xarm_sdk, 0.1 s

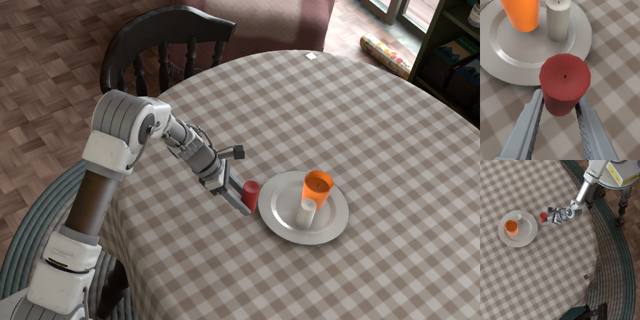R 578 142 73, 49 -42 -77, -65 -76 0, 36. Camera -161 -559 1373, 47 47 -75, 79 -59 12
arm.set_servo_cartesian([577.6, 141.7, 72.6, 179.9, -40.1, -40.2])
arm.set_gripper_position(382)

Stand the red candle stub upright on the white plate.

arm.set_servo_cartesian([631.4, 130.6, 68.6, 179.9, -40.1, -45.7])
arm.set_gripper_position(2)
